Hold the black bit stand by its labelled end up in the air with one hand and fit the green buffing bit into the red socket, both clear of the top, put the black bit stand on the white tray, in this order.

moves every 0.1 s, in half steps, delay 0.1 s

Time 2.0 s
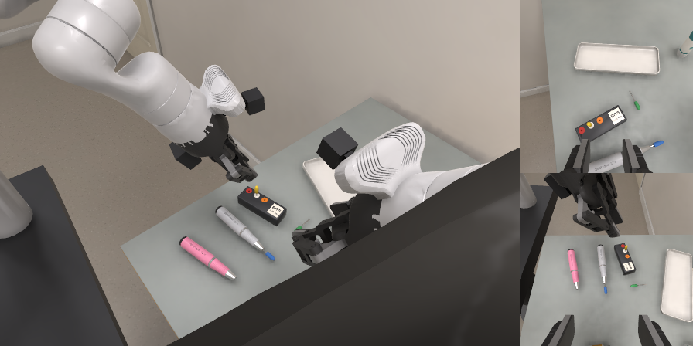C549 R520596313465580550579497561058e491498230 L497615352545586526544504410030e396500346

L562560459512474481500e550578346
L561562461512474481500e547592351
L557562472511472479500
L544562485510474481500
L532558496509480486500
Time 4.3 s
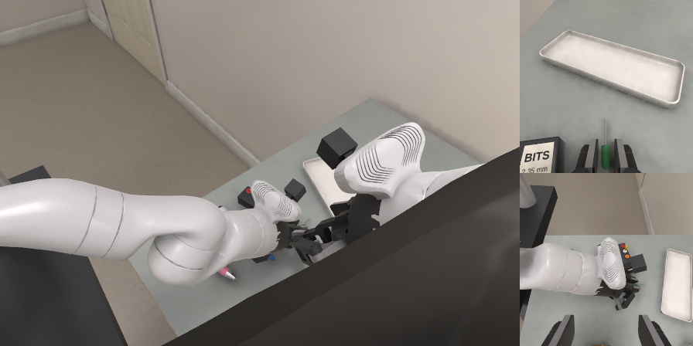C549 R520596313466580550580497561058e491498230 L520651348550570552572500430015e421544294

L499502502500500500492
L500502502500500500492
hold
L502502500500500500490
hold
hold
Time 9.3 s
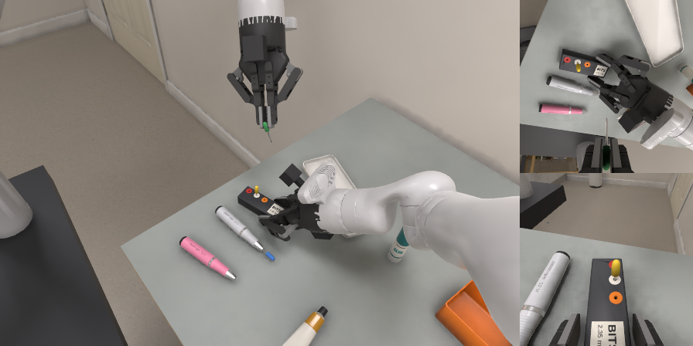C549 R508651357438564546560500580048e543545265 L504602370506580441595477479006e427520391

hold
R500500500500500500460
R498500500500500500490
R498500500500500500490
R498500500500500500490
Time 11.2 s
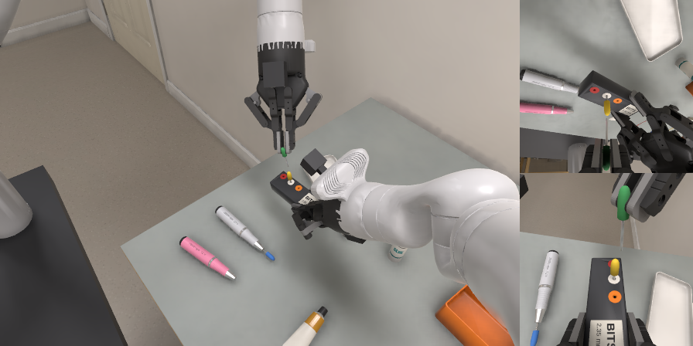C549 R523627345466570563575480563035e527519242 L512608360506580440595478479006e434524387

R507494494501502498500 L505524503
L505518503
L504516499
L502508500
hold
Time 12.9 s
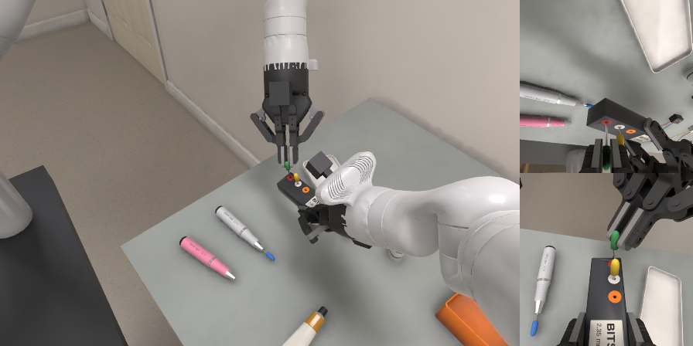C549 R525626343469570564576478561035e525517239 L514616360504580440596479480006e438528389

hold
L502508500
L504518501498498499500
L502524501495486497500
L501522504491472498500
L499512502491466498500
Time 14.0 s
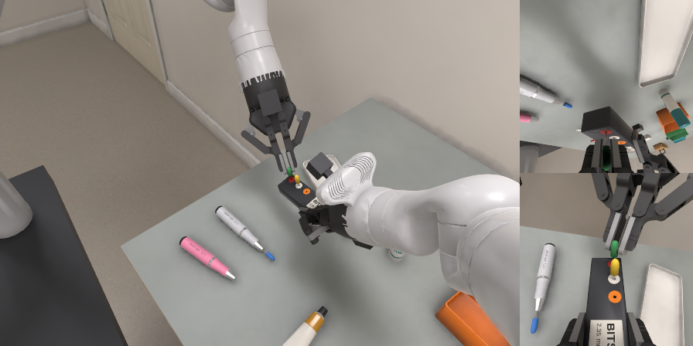C549 R525626343469571563576479562035e525517240 L513620360529572438596476518006e427519391

L506508501509534502500
L504510499509534502500
L504510499511534502500
L506510499511532502500
L504512499506520501500
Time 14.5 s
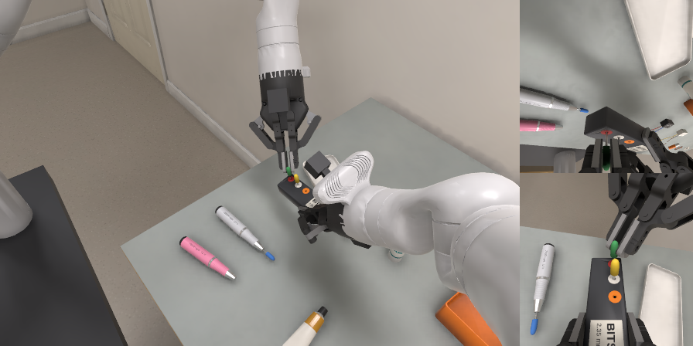C549 R525626343470572563576478561035e524516240 L515620360509578438596478485006e436527391

hold
L500510502500500500500
hold
hold
L500502500
L498496499502500501500
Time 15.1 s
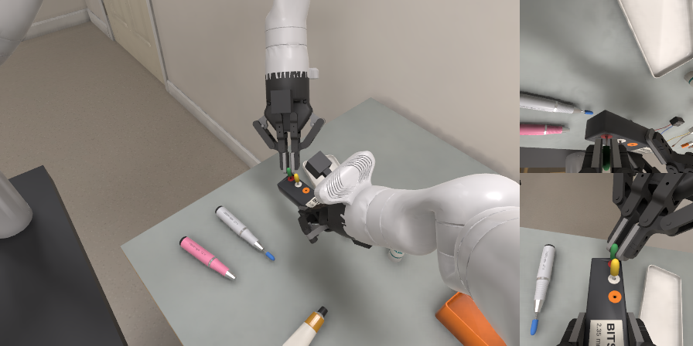C549 R525626343470571563576478561035e525516239 L515620360505579438595478480006e439531390

L498494499
L500494498
hold
hold
hold
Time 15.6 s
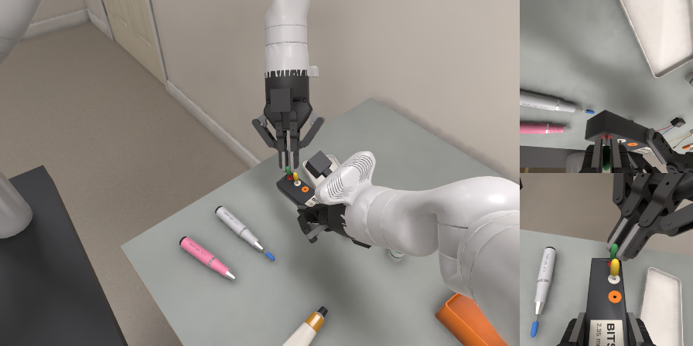C549 R524625343468570564576478561035e526517239 L514619360504579439596479479006e439530390

L500500500500500500510
L500498502
L498484509
L494464520
L491442539
R503498503500502500500 L487436550500500500523
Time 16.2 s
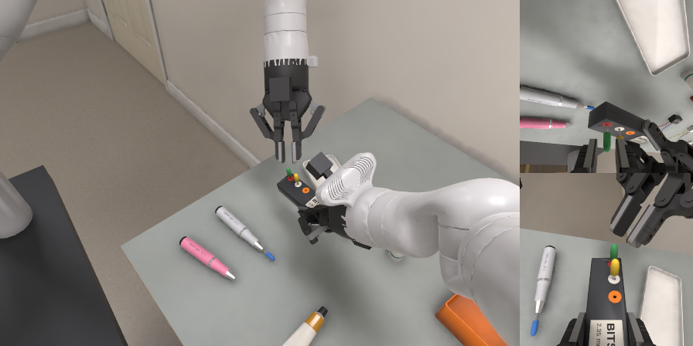C549 R524626343469570564576478561035e526517239 L514614363505580440595479479017e438529390

R515504521499510504500 L483434559
R528510541500518510500 L482432564498500500500
R538518557501524514500 L484444561
R546524565501528514500 L487460548
R547532569502530516500 L493480524
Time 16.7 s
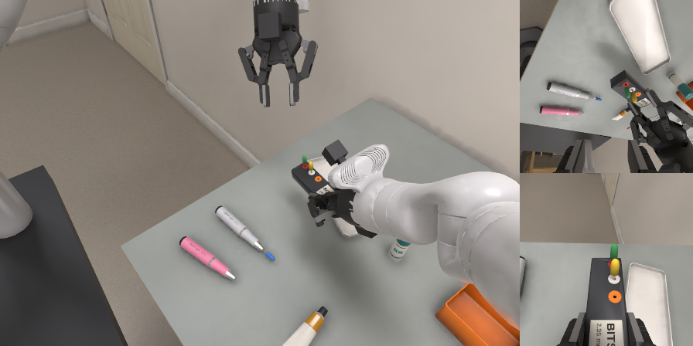C549 R532629353473568568586485549035e530521243 L509596380505579439596478480040e433527397

R547538567502532516500 L498496509
R543548558500532516500
R534554547499532515500e536552529
R521556528500524510500e538552514
R509552512501512506500e539550499
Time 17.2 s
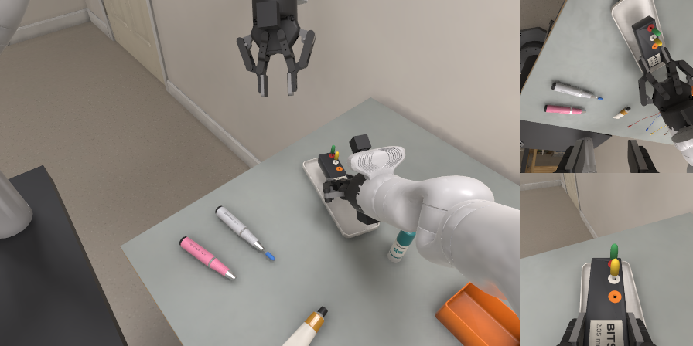C549 R542642369483565574597499523035e540534254 L509595382505579439596479480040e433528399

R505540503502506501500e533542492
R502528500
R500512498
R500504498
hold
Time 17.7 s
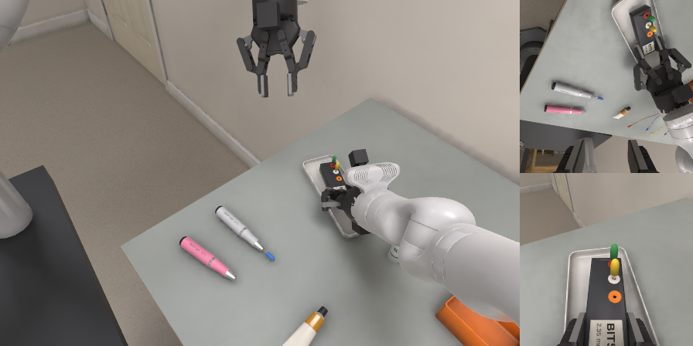C549 R543650369485564575598500519035e547543254 L509595382505579439596479480040e433528399

R500500500
R500500500500500500510
R500500500500500500507
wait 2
R500498500
R503484493
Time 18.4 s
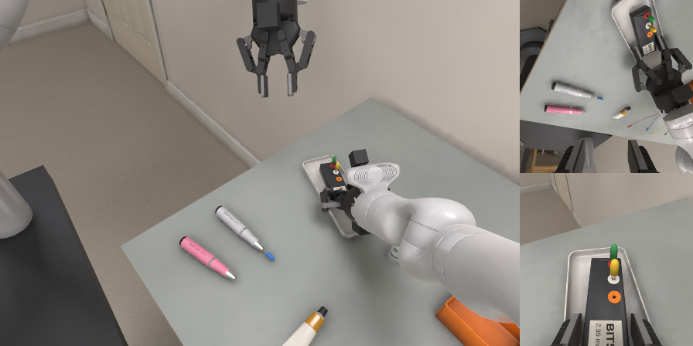C549 R543650369485564575598500519045e547544253 L509595382505579439596479480040e433528399

R505466485
R507446476
R506434472500500500523
R505424470
R505424468
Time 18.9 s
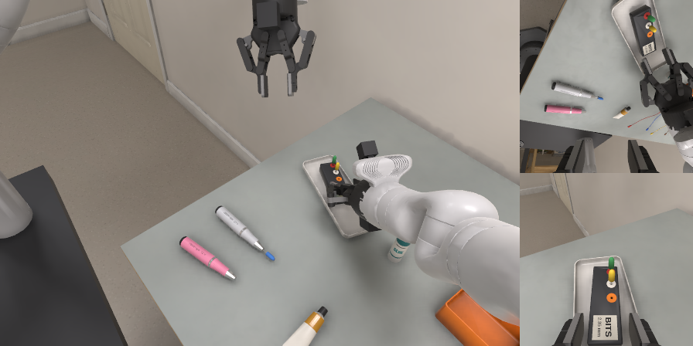C549 R545638365486564576598500519042e540533249 L509595382505579439596479480040e433528399

R506432472
R506448480
R502472489
hold
hold
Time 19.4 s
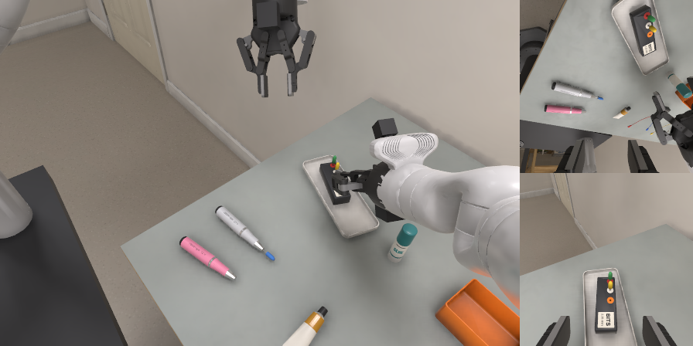C549 R546623358486564576598500519065e530521244 L509595382505579439596479480040e433528399

hold
hold
hold
hold
hold
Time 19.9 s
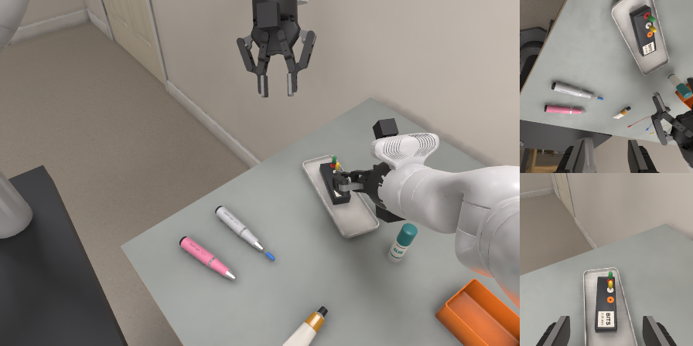C549 R546623358485564576598500519065e530521244 L509595382505579439596479480040e433528399

hold
hold
hold
hold
hold
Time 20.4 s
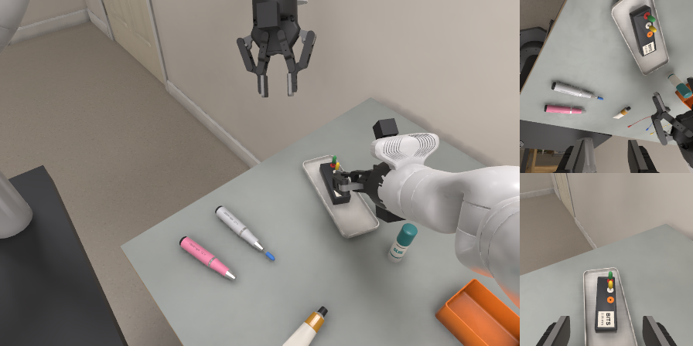C549 R546623358485564576598500519065e530521244 L509595382505579439596479480040e433528399

done
